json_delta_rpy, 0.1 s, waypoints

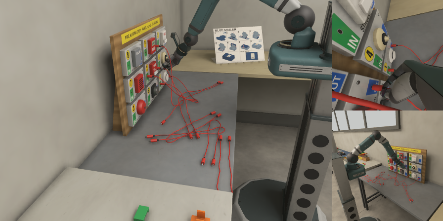R 706 -67 1004, 72 47 -51, 5 -77 -64, 0, tips 13 40 123, 16 58 125, 6 44 70. Base. Camera 155 1236 1442, 34 -83 -45, -93 -36 -4

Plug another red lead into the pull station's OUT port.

{"arm": {"position": {"x": 13.7, "y": 1.5, "z": 2.2}, "rotation": {"roll": -0.1, "pitch": 0.0, "yaw": 0.0}, "thumb": {"thumb_x": 2.4, "thumb_y": 11.8, "thumb_z": -4.1}, "index": {"index_x": 1.9, "index_y": -12.5, "index_z": -4.7}, "middle": {"middle_x": 0.0, "middle_y": 0.0, "middle_z": -4.1}}, "base": {"forward": -0.1, "left": 0.0, "turn_left": 0.0}}
